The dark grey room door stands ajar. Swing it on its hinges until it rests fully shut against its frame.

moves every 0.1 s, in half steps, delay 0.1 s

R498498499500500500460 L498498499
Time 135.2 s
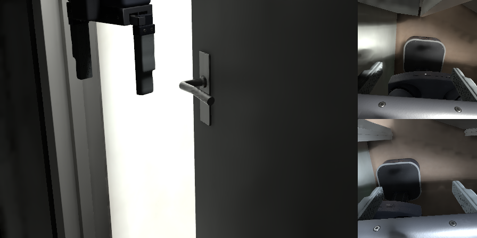C518 R478546426500600500572500430110e441477358 L415531482500600500572500430110e338475467

R503502512501496498460
R511506537502490494460
R522512566502482491460
R530518591504474488466
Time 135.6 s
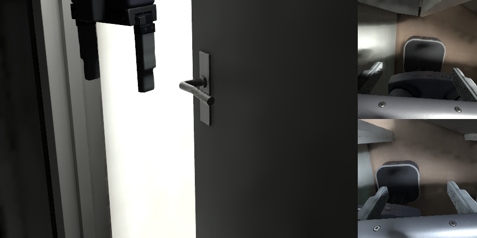C518 R481548433503600501576498436080e445477364 L415531482500600500572500430110e338475467

R534522601506470487500
R536522606505468484500
R534522604507468482500 L497500498
R533522603507466482500
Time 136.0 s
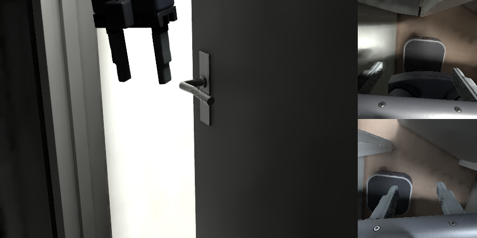C518 R489553455513599506588491454060e453480380 L415531482500600500572500430110e338475467

R535522597507464482500
R533522590507464482500
R529520585508466483500
R528520581508466483500
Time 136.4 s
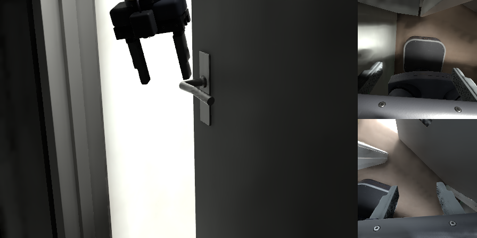C518 R495557473521597513595483475060e458485391 L415531482500600500572500430110e338475467

R527520575508464481500
R526520567508464481500
R523520562507466482500
R520520555507466482500
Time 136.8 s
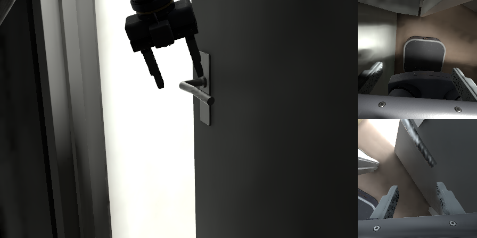C518 R502563491529592525595470501060e463491402 L415531482500600500572500430110e338475467

R518518548507466482500
R516518541507464482500
R514520537505464484500
R512520530507466485500
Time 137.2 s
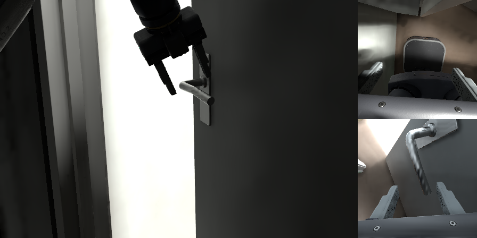C518 R505567500532587537588458524060e466495406 L415531482500600500572500430110e338475467

R510516523507470485500
R506512512504478488500
R501506506503486493500
hold
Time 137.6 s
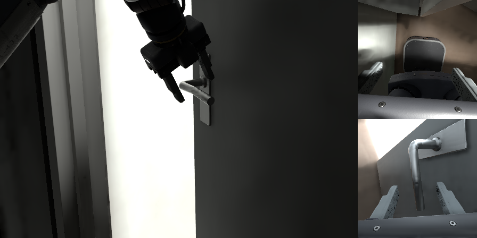C518 R507570504532584545579451536060e468497406 L415531482500600500572500430110e338475467

hold
hold
R498498499
hold
R498496499
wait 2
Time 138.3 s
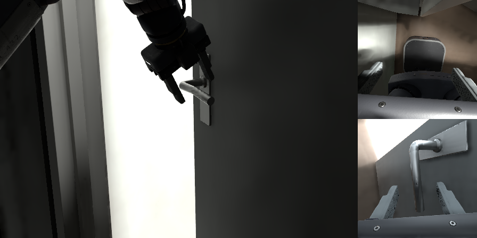C518 R507570504532583546578450537060e468497405 L415531482500600500572500430110e338475467

hold
R507520508500500500460
R515542517500500500460
R515544520499500502460
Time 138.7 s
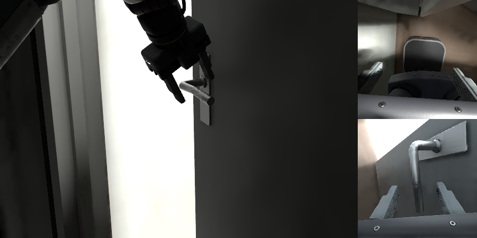C518 R507571505532583546578450537060e469498406 L415531482500600500572500430110e338475467

R510528513500500500500
R503512505500500500460
R500502500500500500461
hold
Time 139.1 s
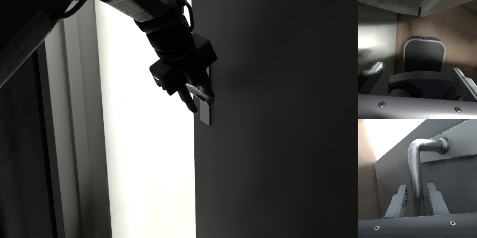C518 R510578508531584545579451537024e471502410 L415531482500600500572500430110e338475467

R497498498
R492498494
R483498489500498500500
R465498477500496500500
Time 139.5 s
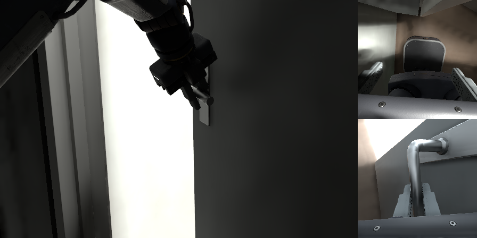C518 R510578508531584545578450538015e471502410 L415531482500600500572500430110e338475467

R446498465500492500500
R426498449500488500500
R413498436500486500500
R409498428499484502500e476458440
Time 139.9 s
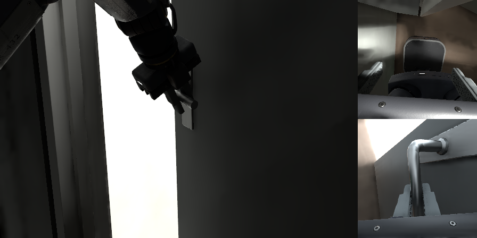C518 R500578501528583548575450543015e468495403 L415531482500600500572500430110e338475467

R412498425499484502500e475462439
R415498424499484502500e470464438
R419498422499486502500e469468439
R433498434500488500500
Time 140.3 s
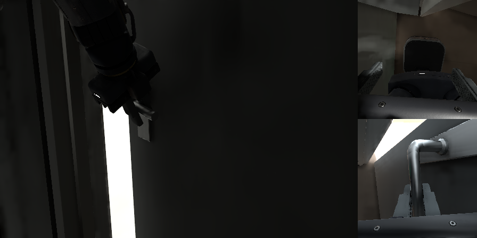C518 R479578483520583552567450554015e460485386 L415531482500600500572500430110e338475467

R448498446500492500500
R466498465500496500500
R476498476500498500500
R476498476499498502500
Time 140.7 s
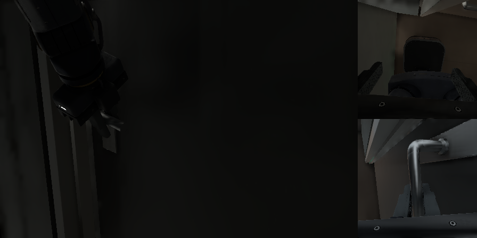C518 R470578473517583553563450559015e456482379 L415531482500600500572500430110e338475467

R474498474499498502500
R482498483
L497498498
hold
